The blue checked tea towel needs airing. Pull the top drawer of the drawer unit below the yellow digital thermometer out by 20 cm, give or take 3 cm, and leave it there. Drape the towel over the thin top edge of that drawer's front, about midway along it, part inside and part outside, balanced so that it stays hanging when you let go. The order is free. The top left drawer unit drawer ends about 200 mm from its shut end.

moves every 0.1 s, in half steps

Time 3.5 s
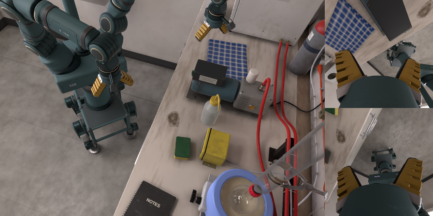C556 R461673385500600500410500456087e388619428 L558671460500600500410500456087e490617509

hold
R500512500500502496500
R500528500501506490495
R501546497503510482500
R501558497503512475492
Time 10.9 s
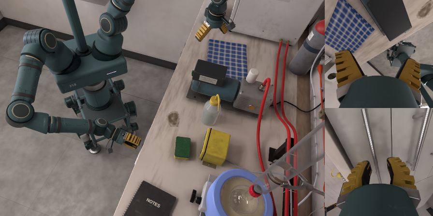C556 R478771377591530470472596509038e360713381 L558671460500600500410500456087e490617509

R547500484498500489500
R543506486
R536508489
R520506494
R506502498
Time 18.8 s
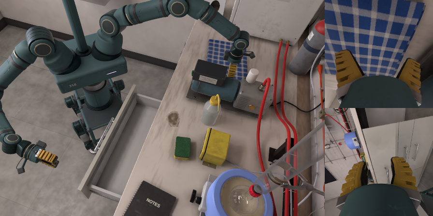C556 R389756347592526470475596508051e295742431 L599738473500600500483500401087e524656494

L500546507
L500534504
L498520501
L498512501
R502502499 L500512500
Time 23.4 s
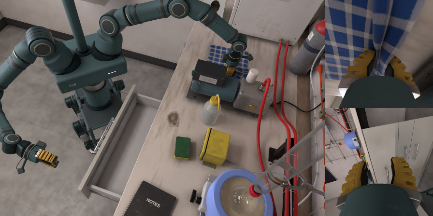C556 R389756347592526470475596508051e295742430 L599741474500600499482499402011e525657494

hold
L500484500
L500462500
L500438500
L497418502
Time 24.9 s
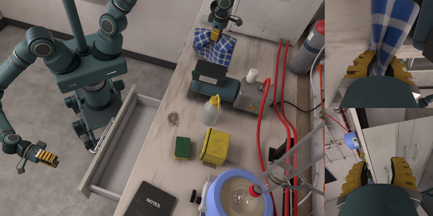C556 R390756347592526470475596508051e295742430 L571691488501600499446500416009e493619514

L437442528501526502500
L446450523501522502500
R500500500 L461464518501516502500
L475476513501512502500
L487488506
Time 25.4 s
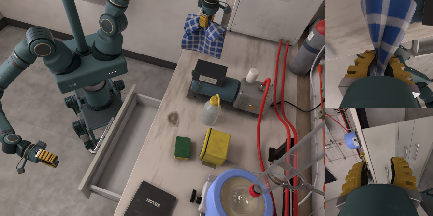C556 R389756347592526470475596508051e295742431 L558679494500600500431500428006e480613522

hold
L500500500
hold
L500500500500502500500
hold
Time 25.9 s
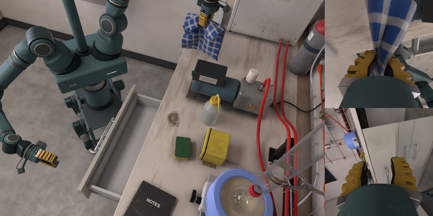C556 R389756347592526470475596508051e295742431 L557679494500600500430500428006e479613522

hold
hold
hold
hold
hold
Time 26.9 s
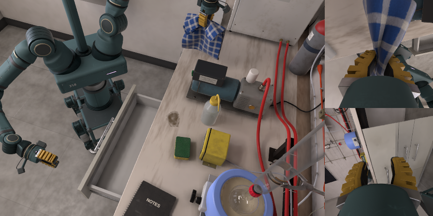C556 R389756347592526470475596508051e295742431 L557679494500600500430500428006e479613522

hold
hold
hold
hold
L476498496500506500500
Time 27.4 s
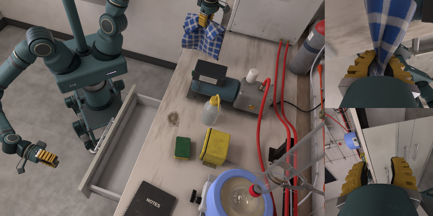C556 R390756347592526470475596508051e295742431 L556679494500600500430500429006e479613522

L449498490500510500500
L422498486500516500500
L408498483500520500500
L400500478500522500500
L398500471500522500500
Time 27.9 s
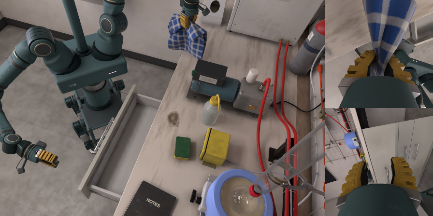C556 R390756347592526470475596508051e295742431 L533679490501600500419500441006e464609531

L399500458501524502500
L405500445499526503500
L417502430499526503500
L425502420498524501500
L433504410500524500500
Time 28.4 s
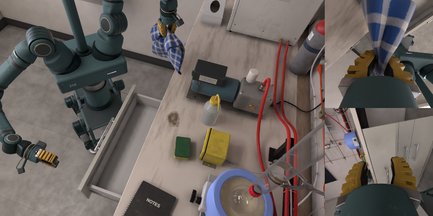C556 R389756347592526470475596508051e295742431 L509680472501600500408501462006e457609536

L441504407501524502500
L447504403499524503500
L453502402498522501500
L452504400498522501500
L452504400498524501500
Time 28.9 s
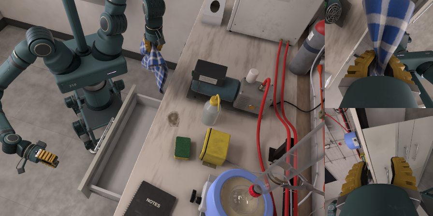C556 R389756347592526470475596508051e295742431 L494681446500600500402500482006e468609525

L453504397498524501500
L453504402500522500500
L452504400500522500500
L452504400498522501500
L452504400498524501500
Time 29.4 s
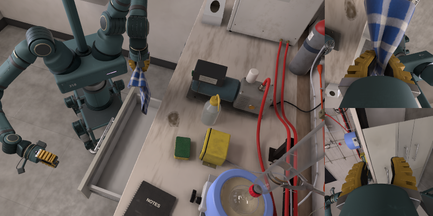C556 R389756347592526470475596508051e295742431 L481682418500600500400500504006e481613502

L454504403500524500500
L453506402500522500500e524534404
L453514402498522501500
L454528406498522501500
L453544416497520499500
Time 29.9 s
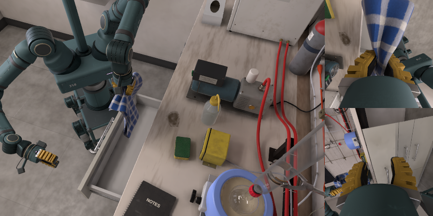C556 R390756347592526470475596508051e295742431 L468687391500600501403499524006e485622475

L459564433499516498500
L469584451500512500500
L477602472498508501500
L485604491
L483606504e507530470
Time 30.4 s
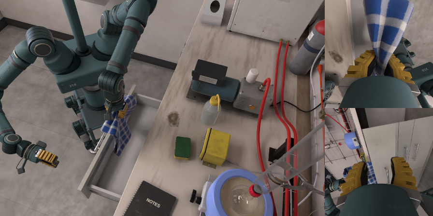C556 R389756347592526470475596508051e295742431 L460712382500600500405500532006e484633458

L481604507498500497500e502528470
L467590512495500489500e483518470
L451574517494500483500e463506469
L438552521492502477500
L433540522492502472500
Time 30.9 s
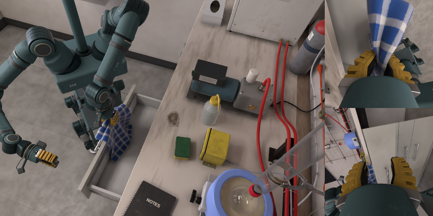C556 R390756347592526470475596508051e295742430 L448733387515599495406515532006e477637450

L431534523492500472500
L431536523491500470500
L436542519489500469500
L444548517491500470500
L458558515491500470500
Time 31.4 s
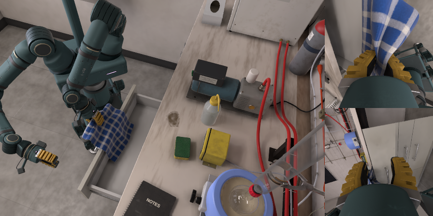C556 R390756347592526470475596508051e295742430 L431745392541590486415544528006e452637441

L472560508492500472500
L483548504493500478500e444538472
L492536503495500484500
L497520502
hold
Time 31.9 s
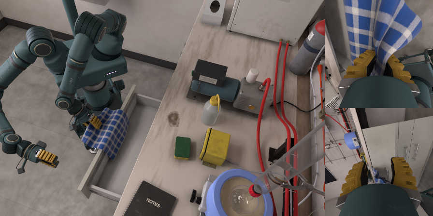C556 R389756347592526470475596508051e295742430 L428755393554582482422557526006e438646435

hold
hold
hold
hold
hold
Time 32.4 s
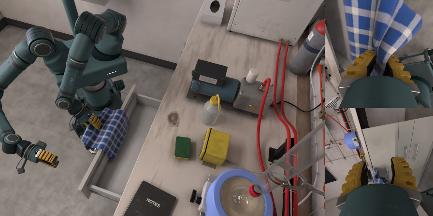C556 R389756347592526470475596508051e295742431 L428755393554582482422557526006e438646435

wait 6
L500500500501500497540
L500500500501500497540
L500500500500500500540
L500500500500500500540
L500500500500500500540
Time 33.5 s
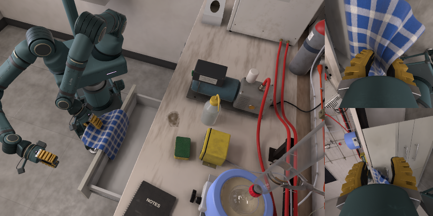C556 R390756347592526470475596508051e295742430 L428755393555582482422557526033e437646434

L500500500500500500523
hold
hold
L496494500
L484478505
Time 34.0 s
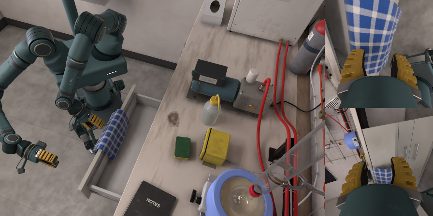C556 R389756347592526470475596508051e295742430 L427755393555582482422557526056e437646435

L470462509
L458448513
L452440514
L447434517
L447434517
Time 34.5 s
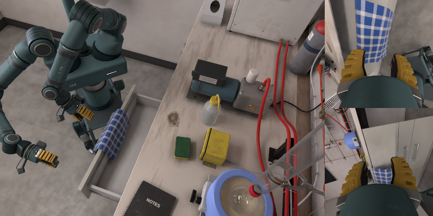C556 R389756347592526470475596508051e295742430 L416740397555582482422557526056e434638441

L452438514
L463452512
L472464508
L482476505
hold
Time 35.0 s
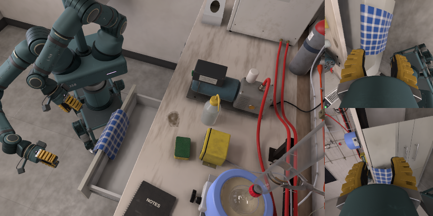C556 R389756347592526470475596508051e295742430 L407728400555582482422557526056e431632447

L498498501
hold
hold
hold
hold
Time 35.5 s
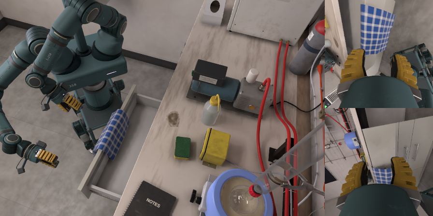C556 R389756347592526470475596508051e295742430 L406727400555582482422557526056e431632447

hold
hold
hold
hold
hold
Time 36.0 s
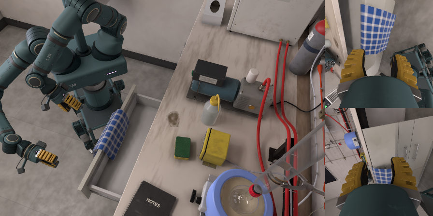C556 R389756347592526470475596508051e295742430 L406728400555582482422557526056e431632447

hold
hold
hold
hold
hold
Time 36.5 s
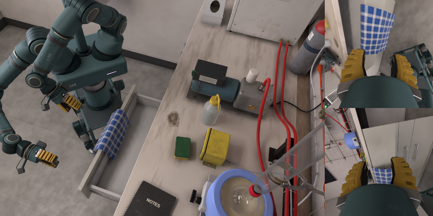C556 R389756347592526470475596508051e295742430 L406728400555582482422557526056e431632447

hold
hold
hold
hold
hold
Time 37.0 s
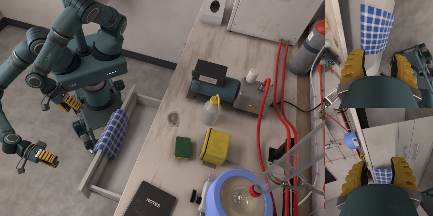C556 R389756347592526470475596508051e295742430 L406728400555582482422557526056e431632447

done
